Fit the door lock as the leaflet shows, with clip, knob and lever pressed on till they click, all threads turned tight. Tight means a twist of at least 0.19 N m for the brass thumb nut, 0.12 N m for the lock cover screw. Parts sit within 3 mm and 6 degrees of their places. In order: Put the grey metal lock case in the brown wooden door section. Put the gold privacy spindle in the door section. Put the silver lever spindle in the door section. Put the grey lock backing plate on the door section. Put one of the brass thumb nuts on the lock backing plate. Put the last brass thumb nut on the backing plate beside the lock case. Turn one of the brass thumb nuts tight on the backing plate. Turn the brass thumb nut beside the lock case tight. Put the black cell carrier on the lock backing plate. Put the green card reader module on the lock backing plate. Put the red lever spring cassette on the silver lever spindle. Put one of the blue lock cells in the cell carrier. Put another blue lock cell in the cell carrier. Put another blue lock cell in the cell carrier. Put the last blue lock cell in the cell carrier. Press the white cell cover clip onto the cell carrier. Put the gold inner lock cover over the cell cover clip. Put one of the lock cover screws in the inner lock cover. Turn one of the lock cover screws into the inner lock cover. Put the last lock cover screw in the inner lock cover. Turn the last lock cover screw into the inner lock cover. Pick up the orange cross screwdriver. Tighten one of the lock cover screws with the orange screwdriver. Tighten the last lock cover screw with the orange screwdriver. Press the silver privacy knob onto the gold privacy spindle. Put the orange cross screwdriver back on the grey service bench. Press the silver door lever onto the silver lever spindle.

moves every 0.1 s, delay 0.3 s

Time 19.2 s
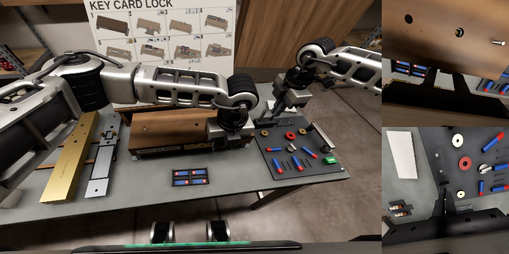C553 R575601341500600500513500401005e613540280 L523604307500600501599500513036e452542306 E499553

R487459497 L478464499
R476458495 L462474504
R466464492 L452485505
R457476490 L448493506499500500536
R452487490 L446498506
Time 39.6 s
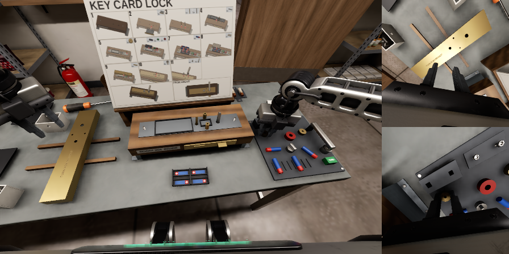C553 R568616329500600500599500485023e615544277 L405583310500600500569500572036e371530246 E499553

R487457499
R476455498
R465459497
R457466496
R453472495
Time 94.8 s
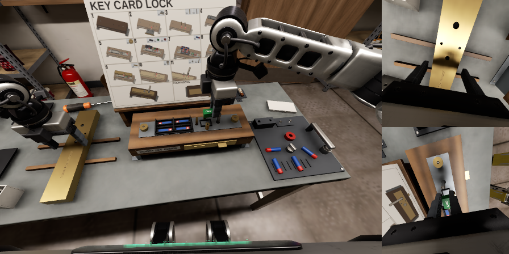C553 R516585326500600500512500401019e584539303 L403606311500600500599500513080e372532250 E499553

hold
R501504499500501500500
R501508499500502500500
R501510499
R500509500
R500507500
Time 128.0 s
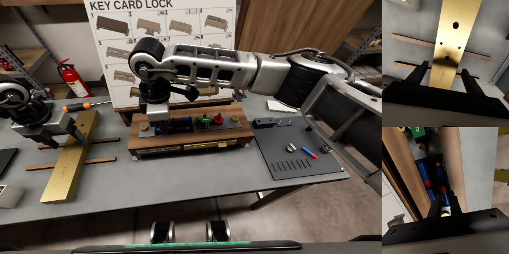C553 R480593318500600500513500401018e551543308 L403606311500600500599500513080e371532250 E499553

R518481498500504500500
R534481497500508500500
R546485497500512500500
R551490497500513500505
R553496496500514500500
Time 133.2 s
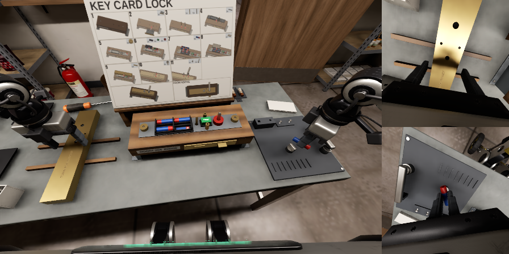C553 R584602311500600500430500429013e627536254 L403606312500600500599500513080e371532250 E499553

R449482505500486500500
R449483505500485500500
R449483505500485501500
R448484504500486501500
R448484504500486500500
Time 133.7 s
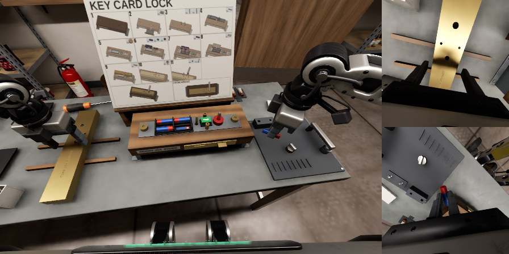C553 R557592314500600500451500413013e617540275 L403606311500600500599500513080e371532250 E499553

R448485505500485500500
R449487505500485500500
R448490505500485500500
R447496505500485500500
R447502505500485501500
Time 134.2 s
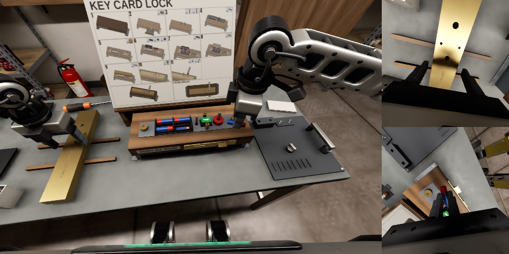C553 R529583316500600500477500403013e597540296 L403606311500600500599500513080e371532250 E499553

R450508505500485501500
R456512504501487501500
R471515503501492501500
R487516501
R497511501500499500500
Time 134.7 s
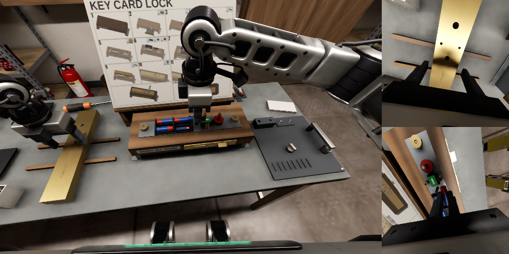C553 R501582319501600499505499400013e571539307 L403606311500600500599500513080e371532250 E499553

hold
hold
hold
R500503500
R500506501
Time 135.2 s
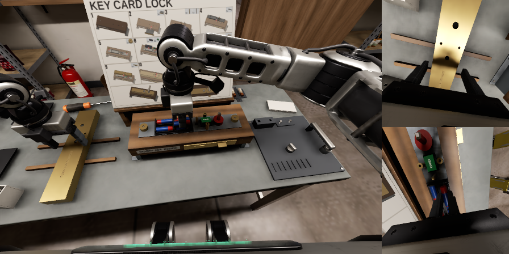C553 R493588319500600500513500401013e564542308 L403606311500600500599500513080e371532250 E499553

R500508501
R500508500
R500508500
R500507500
hold
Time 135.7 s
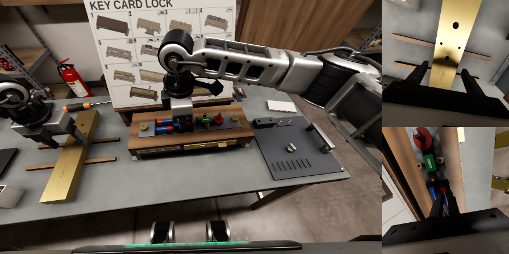C553 R493591320500600500513500401013e564543308 L403606311500600500599500513080e371532250 E499553

R500502500
hold
hold
R500501500500500500510
R500501500500500500506
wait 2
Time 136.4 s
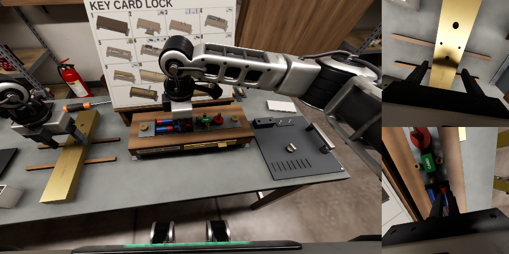C553 R493593320500600500513500401013e564544308 L403606312500600500599500513080e371532250 E499553

R501497500
R501489500
R508480503
R520474509500502500500
R534476516500503500500
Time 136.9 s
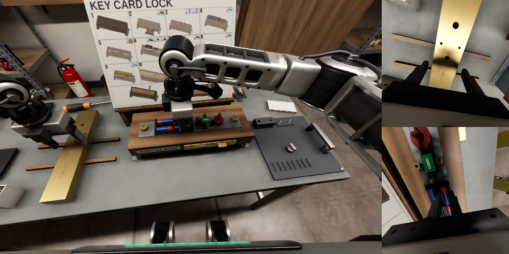C553 R493593320500600500513500401018e564544308 L403606311500600500599500513080e371532250 E499553

R543484520500503500500
R548492521500503500540
R549496522500503500540
R549498522500504500540
R549501522500504500517
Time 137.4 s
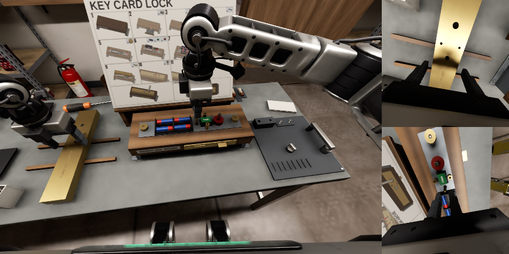C553 R504582324500600500510500400019e575538306 L403606312500600500599500513080e371532250 E499553

R549504522500503500500
R549507523500503499500
R549510522500504499500
R548513521500504500500
R548514521500503500500
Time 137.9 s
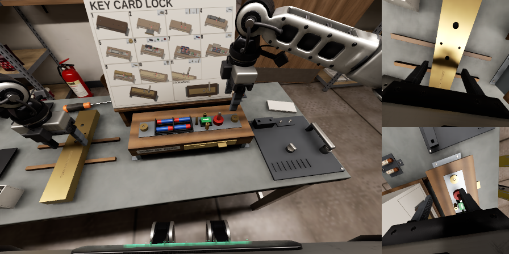C553 R533581337499600500503500400065e593537299 L403606311500600500599500513080e371532250 E499553

R547515522500503499500
R547516522500504499500
R547516521501504500500
R547516521501503500500
R547516521500503500500
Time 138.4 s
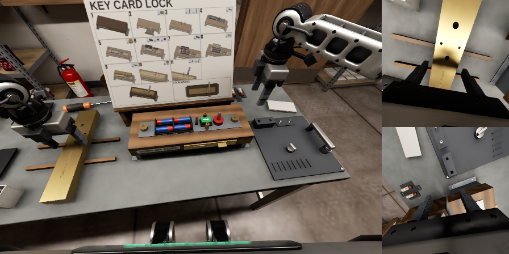C553 R558588349500600500497500400065e602538292 L403606311500600500599500513080e371532250 E499553

R547516521500503500500
R547516522501504499500
R541522519501503499500
R531532515501502500500
R519534510
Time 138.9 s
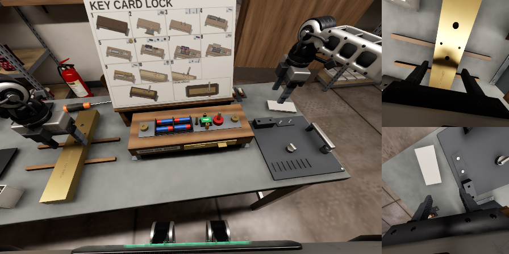C553 R584597360500600499490499400065e603540291 L403606311500600500599500513080e371532250 E499553

R508527505500501499500
R501516502
R499507501
hold
hold
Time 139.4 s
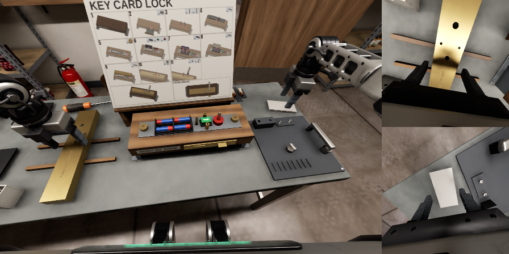C553 R599611367500600500486500401065e595545296 L403606311500600500599500513080e371532250 E499553

hold
hold
R500504499
R500509499
R500511499500500501500
R499510499
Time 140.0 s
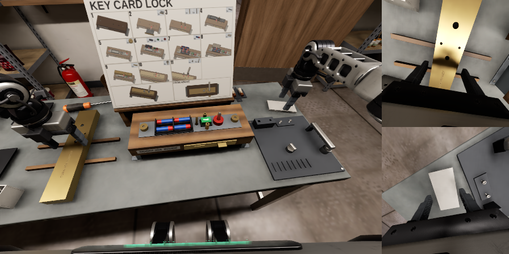C553 R598613367500600500486500401065e595545296 L403606311500600500599500513080e371532250 E499553

R499506500
R500502500
hold
R500500500500500500460
R500500500500500500460
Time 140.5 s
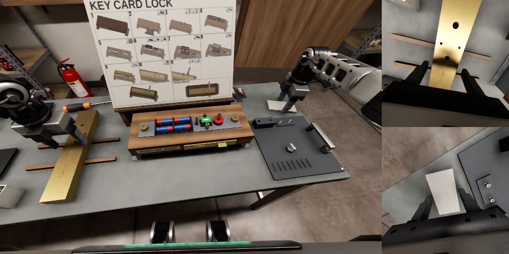C553 R598617367500600500486500401065e594547296 L403606311500600500599500513080e371532250 E499553

R500500500500500500460
R500500500500500500490
R500500500500500500490
R500500500500500500490
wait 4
R500492500 L500505501
R500482500 L499510502
R500466500 L499513502
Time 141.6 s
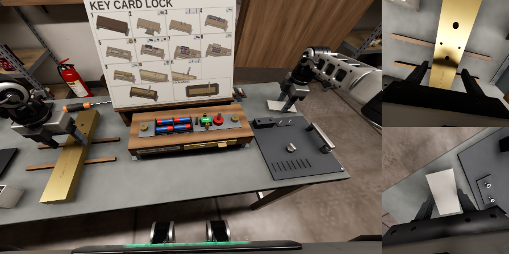C553 R598617367500600500486500401056e594547296 L403606311500600500599500513080e371532250 E499553

R498456499 L499514501e501500505
R485455494500499500500 L500514500e501499505
R471462488500498500500 L500511500
R461469484500497500500 L500507499
R456473483499497500500
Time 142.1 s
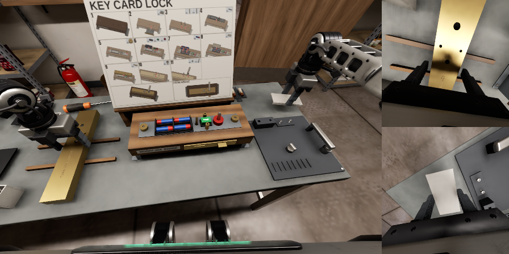C553 R598605366500600500486500401056e598542295 L402611312500600500599500513080e372533251 E499553

R454475482499497500500 L500500500
R454475482499497501500 L500500500500500500460
R454475482499497501500 L500500500500500500460
R453475482500497500500 L500500500500500500460
R453478481500497500500 L500500500500500500490
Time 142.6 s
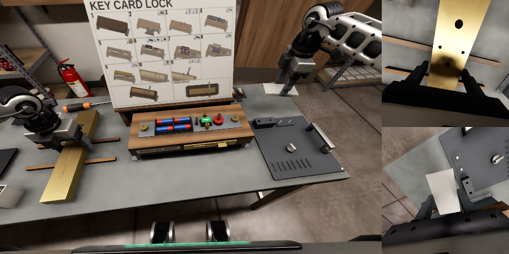C553 R578587359501600501491501400056e604537291 L403614312500600500599500513080e372533252 E499553

R452482481499497501500 L500500500500500500490
R451491481499496501500 L500500500500500500490
R450499480500496500500
R449504480500497500500e478500514
R449506480499497500500
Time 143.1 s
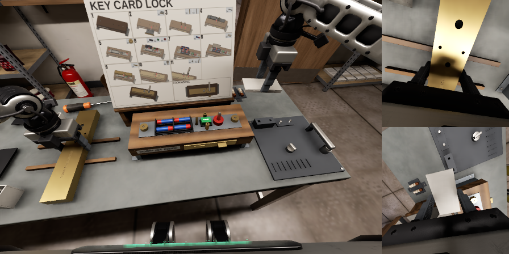C553 R553575349500600500496500400056e600534295 L402614312500600500599500513066e372533253 E499553

R449505480500496500500
R449506479500496500500
R449505480500497501500
R449505480500497501500
R450506480500496500500
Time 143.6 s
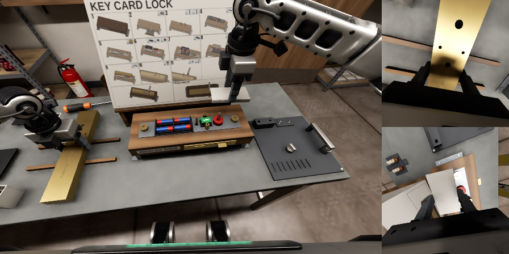C553 R526577338501600500503500400056e587535302 L402615312500600500599500513066e372533253 E499553

R450507480500496500500
R452510481500497500500
R457514483500497501500
R472516489
R487516495
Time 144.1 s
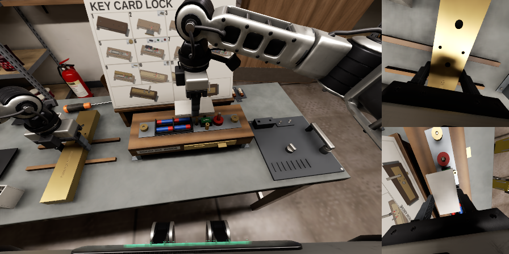C553 R499580327501600500510500400056e568536308 L402615312500600500599500513066e372533253 E499553

R496510499
hold
hold
R500501499504500500500
R500503499507500501500
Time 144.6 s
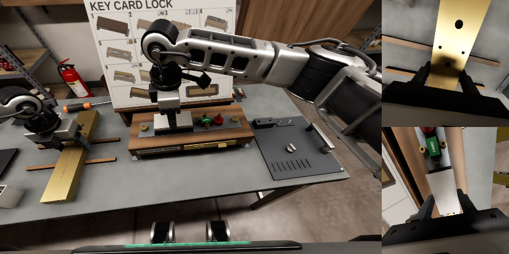C553 R486587322500600500512500401056e557540309 L402615312500600500599500513066e372533253 E499553

R500504499506500501500
R501504501503500500500
R500504501500500500500
R500504502497500500500
R500504501495500499500
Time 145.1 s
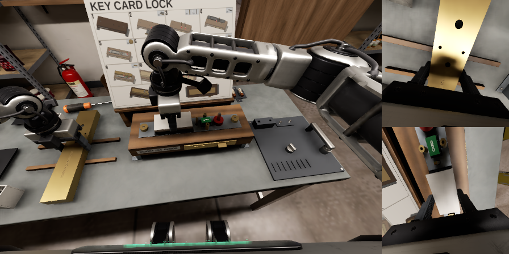C553 R486588322499600507512507401056e558540309 L402615312500600500599500513066e372533253 E499553

R500504500494500499500
R499506500496500500500
R500507500
R500509500
R500511500
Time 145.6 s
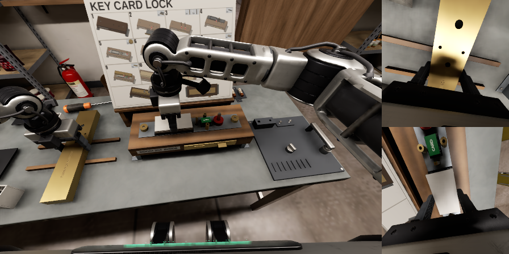C553 R486591322500600502512502401056e557541309 L402615312500600500599500513066e372533253 E499553

R500511500
hold
R500507500
R500504500
R500501500
R500498500
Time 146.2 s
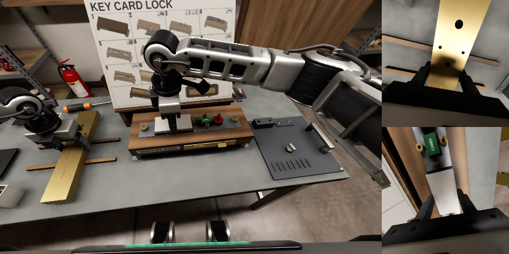C553 R486591323500600500512500401056e557542309 L402615312500600500599500513066e372533253 E499553

R500497500
hold
hold
R500498500
R500500500500500500510
R500500500500500500508
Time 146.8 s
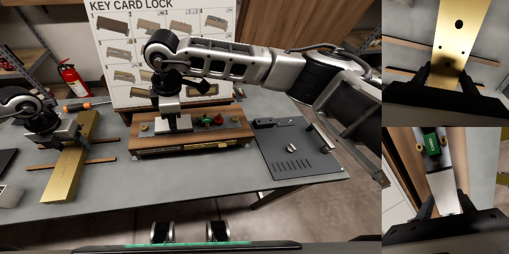C553 R486591322500600500512500401056e557542308 L403615312500600500599500513066e372533252 E499553

hold
hold
R501499500 L500498500
R502493500 L500491500
R505487501 L500481499
R520484504500498500500 L502467492
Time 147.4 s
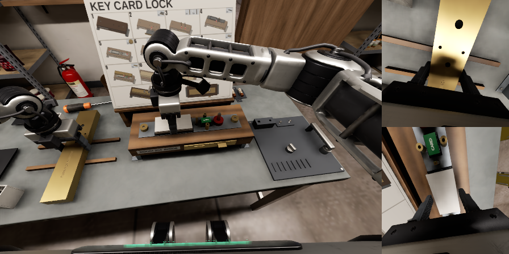C553 R486591322500600500512500401064e557542308 L402615312500600500599500513066e372533253 E499553

R536483507500496500500 L503457482
R547486509500496500500 L505453473
R550490510500495499460 L508455470500502500500
R550493510500495499460 L519457479500508500500
R551495510500495500473 L531459492500514500500
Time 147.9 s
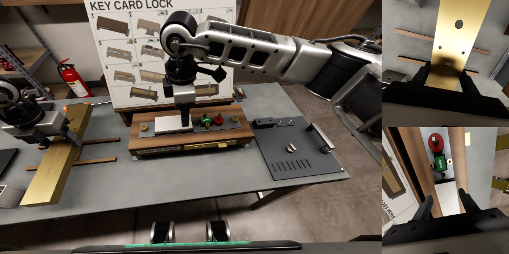C553 R497584324500600500516500401064e564538308 L403600307500600500599500513066e371530246 E499553

R552499511499495500500 L540463503499518500500
R551503511499495500500 L545468510499521500500
R550509510500495500500 L549478514500523500500
R550514510500495500500 L553488515500524500500e516490552
R549517509500495499500 L554495515500525499500e523490553
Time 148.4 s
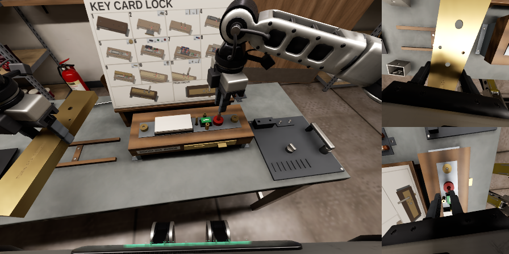C553 R524581330500600500525500403022e587536302 L417579301500600500600500491066e370528244 E499553

R549517510500495499500 L554498516500526499500e528491552
R548517510500495500500 L554499515500526500500e533495551
R549516510500496500500 L555500515501525500500e538494548
R549517509500495500500 L555502515501525499500
R549517509500495500500 L554503516500525499500
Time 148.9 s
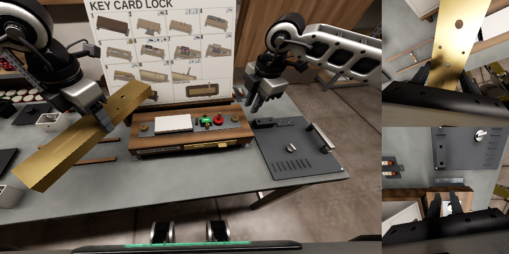C553 R550589335500600500534500406022e604538290 L445574309499600499585500447066e381523272 E499553

R549517510500495499500 L553504516500525499500
R547518510500495499500 L554505516501525500500
R541523508501496500500 L554505515501525500500
R532528506501497500500 L553506515500525499500
R518526504 L547511514500522499500
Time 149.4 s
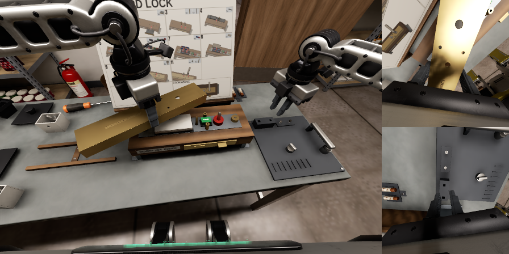C553 R576598341500600499542499409022e614539280 L474576317499600500551500414066e403522295 E499553

R505519501 L538517512501518499500
R500510500 L521520507501510499500
L507518503
L499511501500500500500
hold
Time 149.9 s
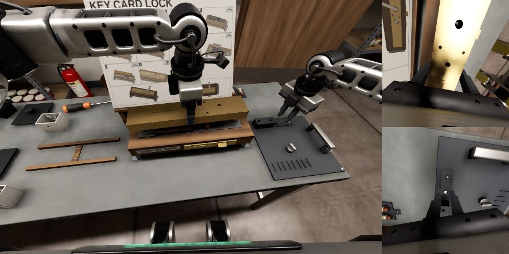C553 R588610343500600500546500411022e615543277 L499583323500600500513500401066e428525305 E499553

hold
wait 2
L499501500
L499504501
L499506500
L500506500
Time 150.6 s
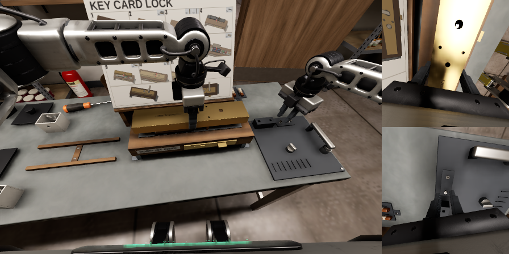C553 R588610343500600500546500411022e615543277 L499587324500600500513500401066e430528306 E499553

L500506500501500500500
L500506500
L500506500
L500506500
L500506500
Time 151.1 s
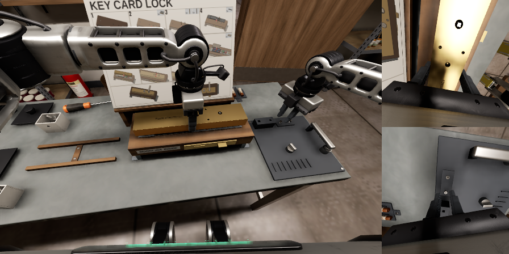C553 R588610343500600500546500411022e615543277 L499590324500600500513500401066e430530306 E499553

L500505500
hold
hold
hold
hold
